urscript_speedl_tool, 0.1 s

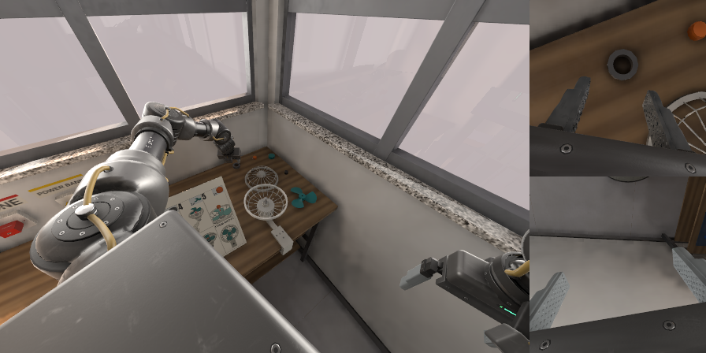R 312 374 57, 0 100 0, -77 0 64, 110. L -178 627 759, 1 88 48, 100 0 -2, 57. Base. Head 40 45. Camera 710, 0 70 71, 100 0 0

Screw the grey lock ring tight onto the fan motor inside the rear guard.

speedl(in_tool([0.000, 0.000, 0.000, 0.00, 0.00, 0.00]), a=5) # right
rq_move(0) # right
speedl(in_tool([0.007, 0.006, 0.074, -0.04, 0.00, 0.08]), a=5) # left
rq_move(123) # left
set_base([0.000, 0.000, 0.00])
set_head([0.00, 0.00])
